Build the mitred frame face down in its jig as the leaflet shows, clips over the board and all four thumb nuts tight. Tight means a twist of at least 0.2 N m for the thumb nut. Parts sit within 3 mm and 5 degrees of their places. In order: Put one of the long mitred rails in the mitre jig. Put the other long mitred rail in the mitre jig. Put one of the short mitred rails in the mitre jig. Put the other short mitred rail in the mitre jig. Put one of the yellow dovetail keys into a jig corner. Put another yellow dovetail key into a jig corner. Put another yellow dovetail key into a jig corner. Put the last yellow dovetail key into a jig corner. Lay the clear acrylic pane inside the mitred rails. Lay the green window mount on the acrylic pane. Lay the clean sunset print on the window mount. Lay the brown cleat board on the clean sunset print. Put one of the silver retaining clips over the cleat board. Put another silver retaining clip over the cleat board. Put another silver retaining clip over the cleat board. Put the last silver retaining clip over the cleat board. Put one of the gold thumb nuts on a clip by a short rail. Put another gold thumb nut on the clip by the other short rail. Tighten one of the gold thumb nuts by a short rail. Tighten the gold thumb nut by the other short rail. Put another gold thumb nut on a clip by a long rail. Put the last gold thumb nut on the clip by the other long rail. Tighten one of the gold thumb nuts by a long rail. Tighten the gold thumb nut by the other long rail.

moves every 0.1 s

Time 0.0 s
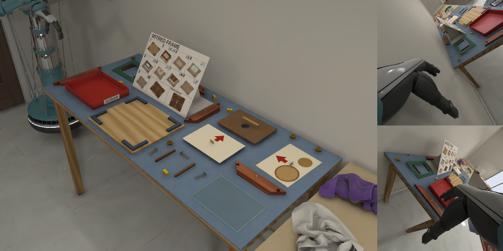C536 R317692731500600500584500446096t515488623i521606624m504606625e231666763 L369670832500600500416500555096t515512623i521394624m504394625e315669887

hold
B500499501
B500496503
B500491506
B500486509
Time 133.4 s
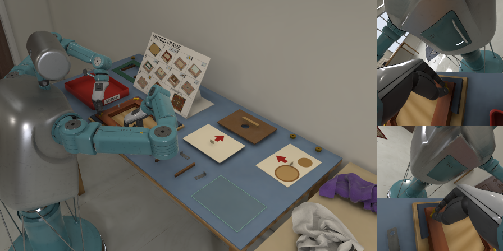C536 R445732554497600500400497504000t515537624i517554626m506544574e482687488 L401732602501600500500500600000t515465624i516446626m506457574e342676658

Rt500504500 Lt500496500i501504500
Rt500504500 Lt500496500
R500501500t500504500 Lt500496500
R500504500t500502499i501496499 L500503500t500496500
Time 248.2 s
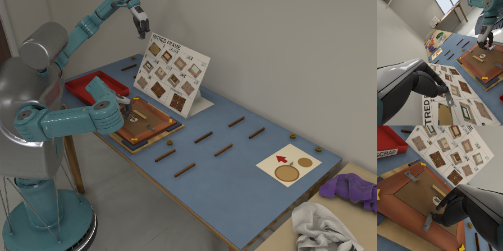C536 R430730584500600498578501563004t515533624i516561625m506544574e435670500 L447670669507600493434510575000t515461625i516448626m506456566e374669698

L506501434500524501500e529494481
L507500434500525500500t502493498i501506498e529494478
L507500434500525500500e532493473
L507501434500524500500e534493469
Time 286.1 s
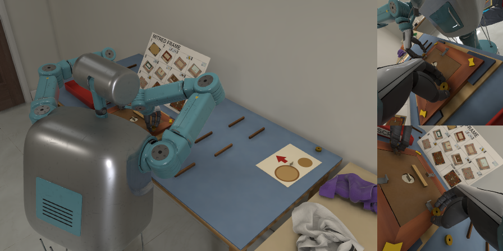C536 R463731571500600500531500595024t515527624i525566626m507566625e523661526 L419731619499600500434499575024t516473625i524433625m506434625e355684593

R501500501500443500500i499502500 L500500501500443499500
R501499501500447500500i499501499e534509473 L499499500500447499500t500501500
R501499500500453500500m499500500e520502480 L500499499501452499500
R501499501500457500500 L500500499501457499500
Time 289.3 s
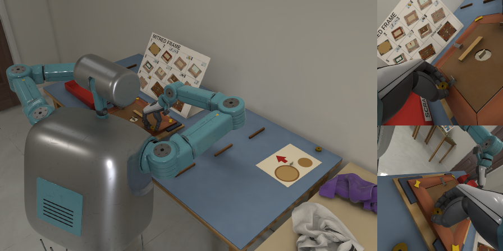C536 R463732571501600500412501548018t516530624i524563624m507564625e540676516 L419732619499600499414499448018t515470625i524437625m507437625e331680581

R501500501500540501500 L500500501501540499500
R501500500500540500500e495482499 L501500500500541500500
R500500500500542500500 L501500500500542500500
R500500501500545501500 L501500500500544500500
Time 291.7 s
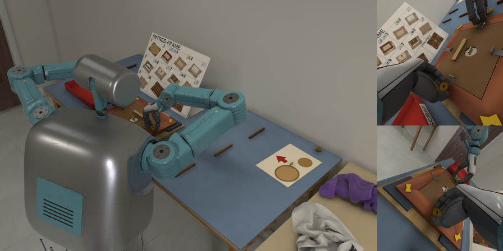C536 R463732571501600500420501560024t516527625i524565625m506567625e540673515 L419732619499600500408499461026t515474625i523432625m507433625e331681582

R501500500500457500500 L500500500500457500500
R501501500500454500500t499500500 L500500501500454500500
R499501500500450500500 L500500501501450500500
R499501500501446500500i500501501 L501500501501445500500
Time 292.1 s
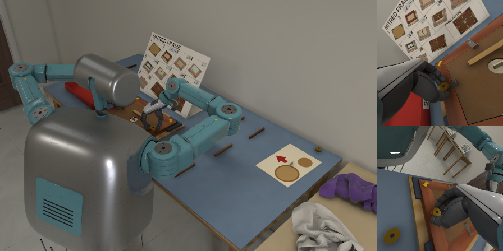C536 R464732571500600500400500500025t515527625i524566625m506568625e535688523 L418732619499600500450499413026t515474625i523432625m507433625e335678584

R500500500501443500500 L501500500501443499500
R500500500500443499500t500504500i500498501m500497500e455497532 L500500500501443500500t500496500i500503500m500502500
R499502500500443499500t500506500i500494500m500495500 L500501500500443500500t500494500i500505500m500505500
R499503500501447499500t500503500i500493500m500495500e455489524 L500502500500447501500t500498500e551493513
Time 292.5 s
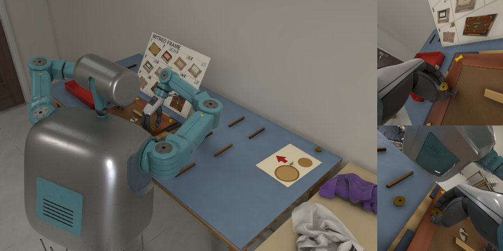C536 R464732571499600500432499427022t516528625i524565626m506565626e518690535 L419732619501600500528500404023t515473625i523435625m507435625e353675591

R499502500501466499500t500503499i499498499m500499499 L501502500500465501500i500505500m500504500
R500500500501486498500t500507498i499498499m500499499 Lt501494498i500501499m500500499
Rt500512497i499497499m500498499 Lt501489497i500502499m500502499
Rt500508498i500498499m500498499 Lt501489497m499503498
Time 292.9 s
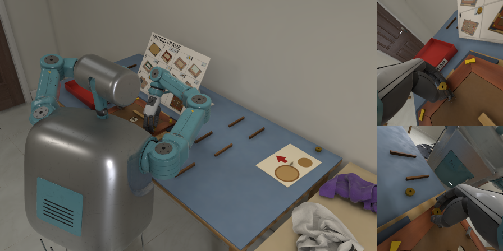C536 R464732571499600500457500410019t516529625i524563625m506564625e511688539 L419732619500600500556500417019t515471624i524437625m507436625e361674593

R500500500i500497499 Li499503499
R500500500500512500500t500508498 L499500500500512500500m500504498
R500500501500534500500i499497499e528500487 L499500500500533500500e470499493
R500500501500550500500 L499500500500550500500m500504499
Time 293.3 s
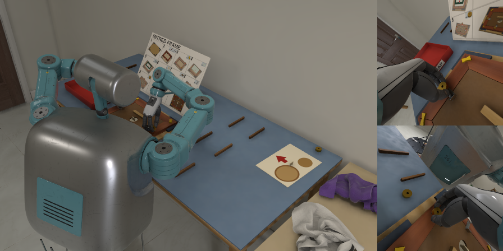C536 R464732571500600500439500421018t515530624i524562625m506564625e516688537 L419732619500600500538500407018t516470624i523437625m506437624e356674592

R500500500500556500500e546498473 L499500500499556500500t500490498i500504499
R500500501500557500500t501508498i499496499m500496499 L500500500499557500500t499490498
R500500501500557501500t501509498i499495499e540489467 L500500500500558500500e456511479
R500500501500555501500t501510498m500495499 L499500500500556499500
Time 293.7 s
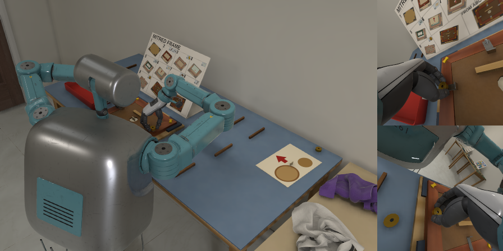C536 R464733571501600500401501489018t515530624i524563625m506564625e534685524 L419732619498600500460499409018t516470624i524437625m506436625e337677585

R500500501500550501500t501510497 L499500500500551499500
R500500501500546501500e512465479 L500500500500547499500
R501500501501542501500 L500500501500543499500
R501500500501540501500 L500500501499540499500
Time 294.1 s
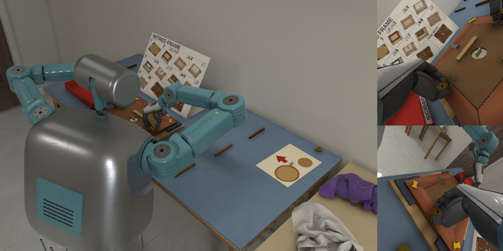C536 R464733571501600500416500554018t516530624i524563625m506563625e540672515 L419732619499600501411499455018t516469624i524437625m506436625e331681581

R500500500499539500500e495478497 L500500501499538499500t498491497m500505498
R500501500499541500500e494492504 L500500501500541499500
R500500501500544500500 L501500500500544500500
R500500501500548501500 L501500500500548500500
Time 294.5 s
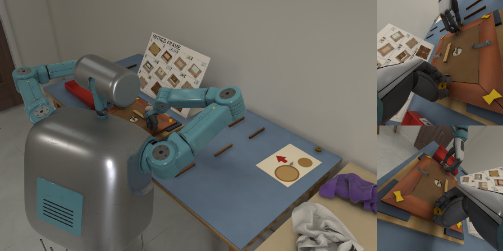C536 R464733571501600500459500591018t515531624i524563625m506564625e537667516 L418732619500600500401500511018t516469624i524437625m506436625e336684585

R500501501500552500500e471490524 L500500501500552500500
R500501501500556500500e460487529 L500500500500556500500
R500500500500557500500 L501501500500557500500
R501501500500557500500 L501501500500557501500e557499515
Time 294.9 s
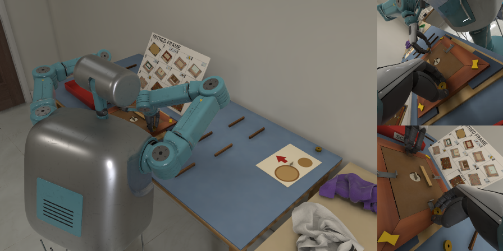C536 R463733571500600500535500594018t515530624i524562625m506563625e522663527 L418733619501600500436500577017t515470624i524438625m506436625e354686594

R500500500500557500500 L501500500500557501500
R500500499500545500500t501505499i500498499m500498499 L501499500501545501500t499495499i500502500m500502499
R500500500500523500500t500501500i500501500m500501500 L501500500500524501500t501500500i499500500m500501500
R500499500500494499500t500499500 L500498500501495502500t500501500i500499500m500499500e497496499
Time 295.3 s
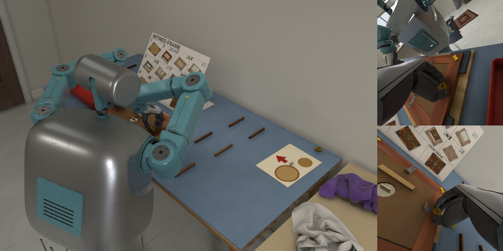C536 R463732572500600500582500557019t515529624i524563625m506564625e509663534 L419732619501600499492501600019t516470624i524437625m506436625e371685596

R500498500500467499500t500499500i500502500m500502500e524493487 L500498500501467502500t499502500i500498500m500498500
R501498500500450500500t500498500i500502500m500502500 L500498500501450501500t499502500i500498500m500498500
R500499500500444500500t500498500i500503500m500502500e547501473 L500499500500444500500e446500489
R500500500500443500500 L500500500500443500500
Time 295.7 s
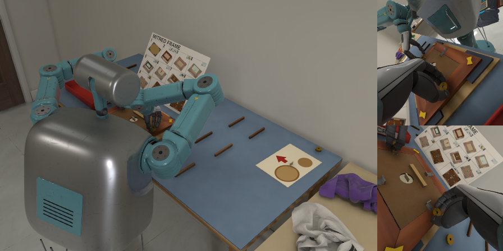C536 R464732572500600500536500593024t515527625i524565625m506566625e522662527 L419732619499600501437499578023t515473624i524435625m506434625e355685594

R500499499500443500500e545510469 L499500500500443500500
R500499499500446501500i500501500 L499500500500446499500i500499500
R501500500500451501500e525504477 L500500500500451499500e465492481
R501500501500456501500 L500500500500456499500
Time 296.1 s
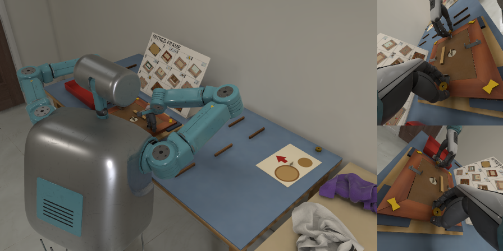C536 R464732571501600499461501592026t515526624i524567625m506567625e536666516 L419732619499600500401499513024t515473624i524434625m506434625e337683586

R500499501501459501500 L500499500501459499500
R500499501500461501500 L500500500501461499500i500499500m500499500
R500499501500462501500e508538505 L500500500500462500500
R500500501500459500500e503552512 L500500499500460500500
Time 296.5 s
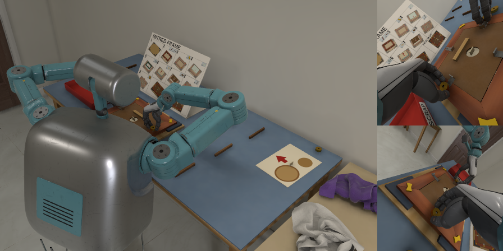C536 R463732571500600500418500557026t515526624i524567625m506567625e540674515 L419732619499600500410499457025t515473624i524433625m506433625e331680581

R501501500500456500500 L500500500500457500500
R500501500500453500500 L500500501500453499500e513499508
R499500500501449500500 L500500501500448500500
R500501500501445500500 L500500501501444500500
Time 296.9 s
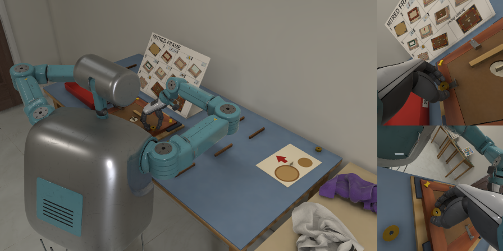C536 R464732571500600500400500494026t515526624i524567625m506567625e535688524 L418732619499600499455499411025t515473624i524433625m506433625e335679584

R500501500500443500500e459504532 L501499500501443500500
R499501500500443499500t500505500i500495500m500496500e454495531 L501500500501443500500t500495500i500504500m500504500e551489519
R499501500501443499500m500495500 L500502500500443500500t500499500m500505500
R500503500501452499500t500503500i500494500m500495500e458495521 L500503500500451501500i500505500e546492512
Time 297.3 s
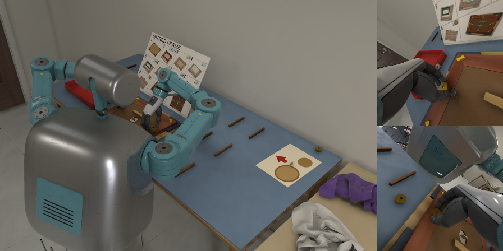C536 R464732571499600500436499423021t516528625i524564626m506564625e517689536 L419732619501600500534500406022t515472625i524436625m506436625e354675592

R500502501500472498500t500503499i499499499m500500499 L500502500500472501500t501497499i500500499m501500500
R500501500t499507498i499499499m500499499 Lt501492498i500501499m500500499
Rt499511496i499497498m500497498 Lt501488497i499502499m500502498
Rt499511497 L500500500
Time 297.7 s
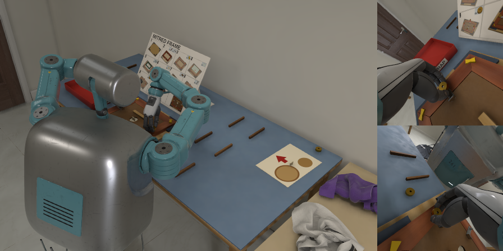C536 R464733571500600499457499410019t517529624i524562625m506563625e511688539 L419733619500600500556500417019t514471624i524437625m506437624e361674593

R500500500501502499500t499511497 L500500500500501500500t502489497i499504499m500503499
R500500500501518499500 L500500500500518500500
R500500501501540500500 L499500500499540500500t502490498
R499500501500553500500t500508498i500498500e545501476 L500500500499553500500e451503485
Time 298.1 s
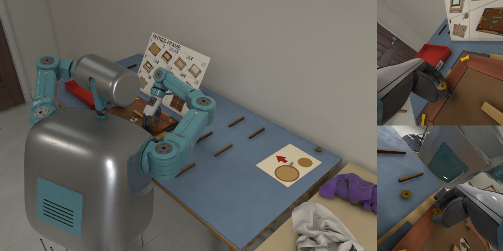C536 R464733571500600500435501424018t515530624i524562624m506564625e517689536 L419733619500600500533500405018t515470624i523436625m506437624e354675592

R499500501500557500500 L500500500500557500500
R500500501500557500500t500509498i499497500m500495499e543493468 L500500500500558500500
R500500501500556501500i499496499 L500500500500557500500
R500500501500553501500 L500500500499553499500
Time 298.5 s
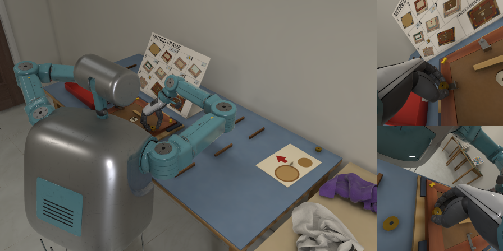C536 R464733571501600500400501495018t515530624i524562625m507564625e535686524 L419733619499600500453500411018t515470624i523436625m506437624e336678584

R500500501500549501500e521474475 L500500500499549499500
R500500501500545501500e511464481 L500500500500545499500
R501500501500542501500 L500500500500542499500
R501500501500540501500 L500500500500540500500t499491498i500506499
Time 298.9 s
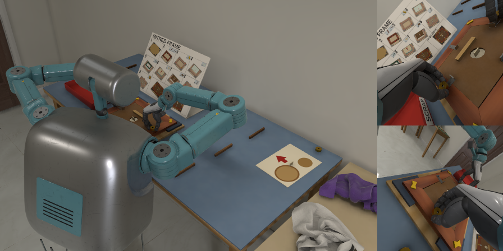C536 R463733571501600500418501557018t515530624i524562625m507564625e540674516 L418732619500600500409500458018t515470624i523436625m506437624e330681581

R501500501500540500500e491470498 L501500500500540500500
R500500500500540500500 L501500500500540500500
R500500501500539500500e485485509 L500500500500540500500
R500500501500543501500 L500500500500543500500
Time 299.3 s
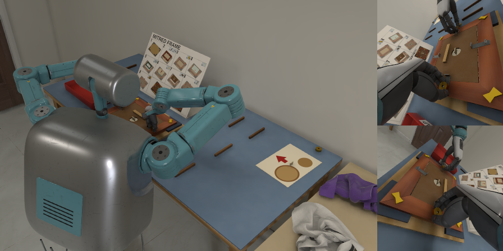C536 R463733571501600500461501592018t515530624i524562625m507564625e536665516 L419733619500600500401500513018t514470624i524437625m506437624e337684586

R500500501500550500500 L500500500500550500500
R500500501500555500500t502509497i499497499e461488528 L500500500500555500500
R501500500501557500500 L501500500500557500500
R501500500501557500500e452493527 L501500500500557501500e556496513
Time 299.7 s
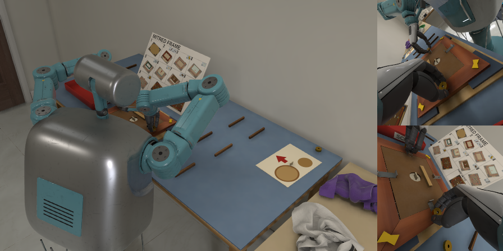C536 R463733572500600500535500594018t516530624i524562625m507563625e521661527 L419733619501600500437500577018t514470624i524437625m506437625e355687594

R500500500500557500500 L500500500501557501500
R500500499500545500500t500505499i500499500m500498499 L500499500501545501500t501495499i499502499m500501500
R500499499500523500500t499500500i501500500m500501500 L500499500500523501500t500499500i500499500m500499500
R500498500500494500500t500499500i500501500e503496497 L500499500501494501500t500501500e495496499
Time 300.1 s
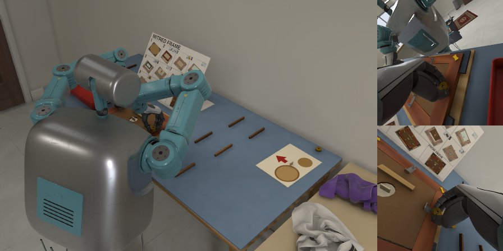C536 R463732572500600500582500557019t516529624i524563625m507564625e508661534 L419732619500600499492501600019t514470625i524436625m506437625e371686596

R500498500500467500500t500498500i500502500m500501500 L500498500501467501500t499502500i500499500m500498500
R500498500500450500500t500498500i499502500m500502500 L499498500501450501500t500502500i500498500m500497500
R501499500500444500500e546502474 L499499500500444500500t500502500e444499488
R500500500500442500500 L499500500500443500500m500499500
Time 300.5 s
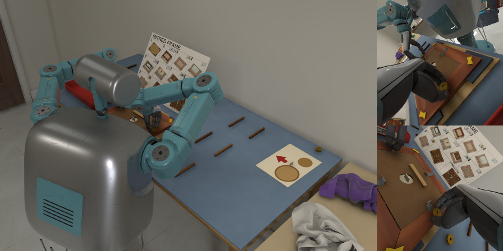C536 R464732572500600499536501593024t516527624i524565625m507566625e521661527 L419732619499600500437499578024t514473625i524434625m506434625e355685594

R500499499501442500500i500501500m500501500e546510469 L499500500500442500500t501501500i500499500
R500500499501446500500 L500500500500446499500
R501500500500452500500i500501500e523504479 L500500500500452499500m500499501
R501500500500457501500i500501500 L500499500501457499500
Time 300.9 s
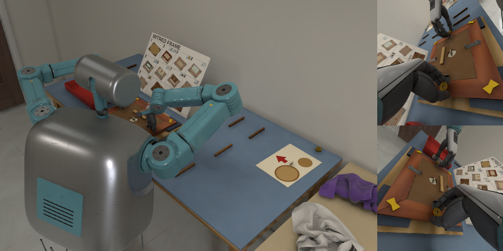C536 R464732571501600499462501592025t516527624i524566625m507567625e535664516 L419732619499600500401499513025t515474625i524433625m506433625e337684586

R500499501500460501500 L500500500501460499500
R500500501500461501500i500501500 L500500500500462499500e485491489
R500499502501462501500e510537504 L500500500500462499500
R500499500501460501500e506551510 L500500499500460500500
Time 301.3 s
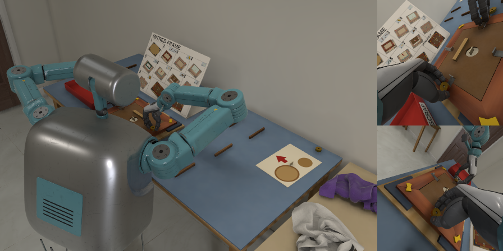C536 R463732572500600500418500558026t516526624i523567625m507567625e540672515 L418732619499600500409500459026t515474625i524433625m507432626e331680581

R501501499500457500500t499500500 L501500500500457500500e503499502
R500501500500453500500 L500499501500453500500
R499501500500449500500 L500500501500449500500
R500500500500445500500 L501500501501445500500
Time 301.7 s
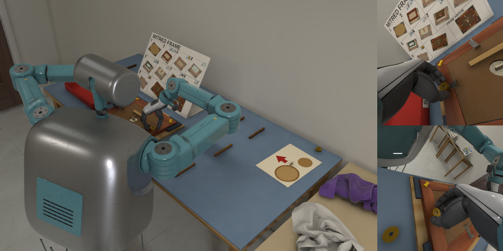C536 R464732571500600500400500496026t515526624i523567625m507567625e535687523 L418732619499600499453499411026t515474625i524433625m506432626e335679584

R500500500501443499500 L501500500501443500500
R499501500501443499500t500503500i500497500m500496500e454497532 L500500500501443500500t500494500i500504500m500505500e550486519
R499503500501443499500t500504500i500496500m500495500 L500502500500443500500t500493500i500505500m500506500
R500502500500450499500t500499500i500496500m500494500e456493522 L500502500500449501500t501498500i500505500m500506500e548489511
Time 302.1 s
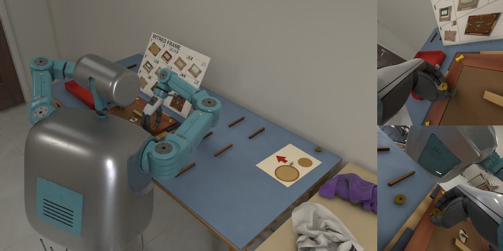C536 R464732571499600500435499424023t515527624i523565625m507564626e517688536 L419732619501600500532500405021t514472625i524436625m507436626e354675592

R500502501500470499500t500499500i500496500 L500502500500470501500t502496499i499500500m500501499
R500501501501489498500t500504499i500500499m500499499 L500501500500489501500t502492498i499501499m500503498
Rt501509498i500498499m500498498 Lt501488497i499502499m500504498
Rt501512498i499497499m499497498 L500500500t500491497
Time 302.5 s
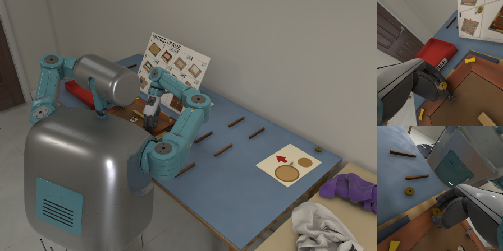C536 R463733571499600500457500410020t515528624i524564625m507562625e510687539 L419733619500600500556500417019t515470625i523436625m507436625e361673593

Rt501510498 Lt500492498
Ri499495499m500496499
R500500499500507500500t501506499i500496499m500497499 L500500500500507500500
R501500500500527500500 L500500501500527500500e476497494
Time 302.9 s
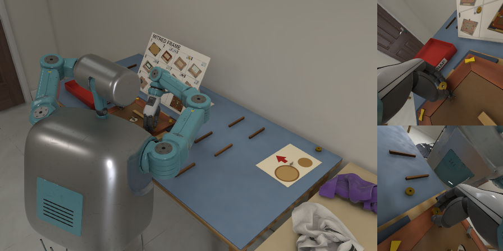C536 R463733572500600500454500411018t515529624i524563625m506562625e511687538 L419733619500600500553500415019t515470625i523437625m507437625e361673593

R501500500500546500500 L500500501500546500500
R501499500500555500500t502507498m500497499e547500474 L500500500500555500500t500491497
R501500500500557500500t502508498i499496499m500496499 L500500500500557500500t500489497
R501500500500558501500t502509498e543491467 L500500500499557500500i500503499m499505498e453512479
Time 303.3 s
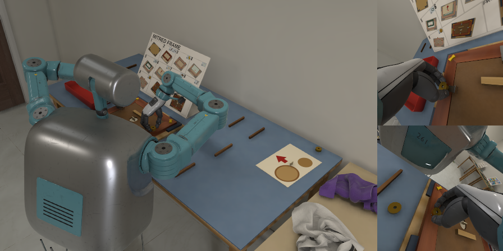C536 R464733572501600501407501463018t514530624i524563625m506562625e528687529 L419733619499600500485500401019t515470624i523437625m507437625e342676588

R501499500500556501500t502509498i499495499 L500500500499556500500
R501499500500552501500 L500500500500552499500t499489497
R500500500500548501500m500495498e516468477 L500500501500548498500m500505498
R500500500500544501500 L500499501500544499500
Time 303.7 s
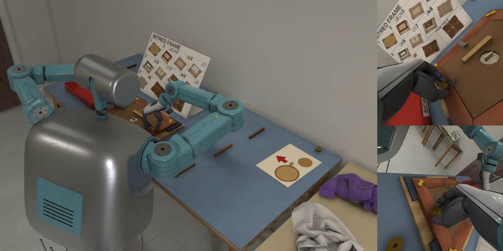C536 R464733572501600500407501537018t514530624i524563625m506562625e539679518 L419733619499600500422499438018t515470624i524437625m506437625e331680582

R500499499500540501500 L500499501500541499500
R500500499500538501500 L500499501499539499500
R500500499500539500500e494483500 L500499500499539500500
R500500499500542500500 L501499500500541500500
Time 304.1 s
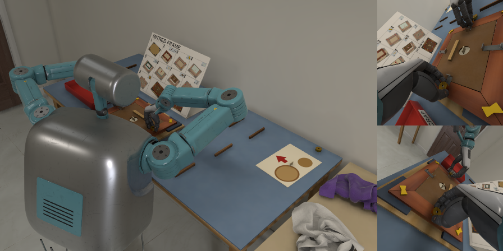C536 R464733571500600499441501581018t514530624i524563625m506562625e538667515 L418733619499600500400499490018t515469624i524436625m506436625e333683584

R500500500501545500500 L501499500500545500500
R499500500501550500500 L500499500500550500500t498490497i499504499
R499500500500554500500t504509498i499495498 L501500500499554500500
R499500500500556500500e456491531 L501500500499557500500e553502519
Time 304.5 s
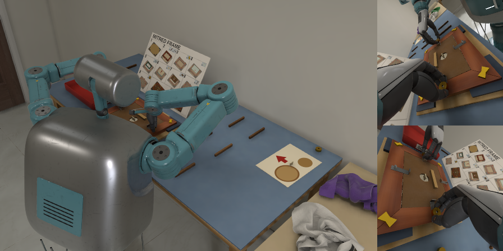C536 R464733571499600500507501600018t514530624i524563625m506562625e529665523 L418733620500600500417499556018t514469624i524436625m506436625e347686591

R500500500500557499500 L501500500500557500500e557495516
R500500500500557499500 L501500500500557500500
R499499500500552499500t502507498i499497499m500498499 L500499500500552501500t499494498i500503499m500504498
R499499500500532499500t500502500i500499500m500499500 L500499500500532501500t500498500i500501500m500501500
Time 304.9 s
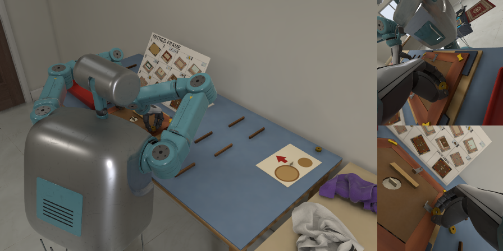C536 R464733571499600500576501565018t515529624i524563625m506561625e511664533 L419733620501600500482501598018t514470624i524437625m506436625e369685596

R499498500500507499500t499500500i500501500m500501500 L500498499501507501500t500501500i500499500m500499500
R500498500500477499500t500499500i500502500m500502500e514494491 L500497499501478501500t500501500i500498500m500499500e480495498
R500498500500455499500t501498500i500502500m500502500 L500497500500456501500t500501500i500497500m500498500
R500498500500446500500i500502500m500502500 L500498500500445501500t500501500m500498500
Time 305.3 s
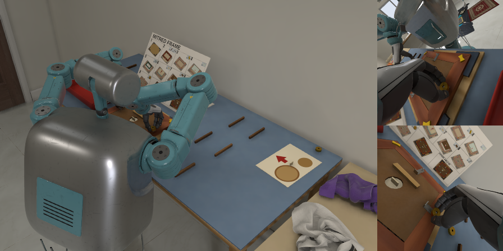C536 R464732572500600500560500580022t514527625i524565625m506563625e516663531 L419732620500600501462499592022t514472624i524434625m506435625e363684595

R500499500500444500500t500498500m500502500e547505472 L500500500500443500500m500498500e443500485
R501500500500443500500 L499500500500442500500i500501500
R501500499500444500500t500500499m500502500e540512470 L499500500500444499500i500501500
R501500500500450500500m500502500e529507475 L500500500500449499500t501501500i499500500
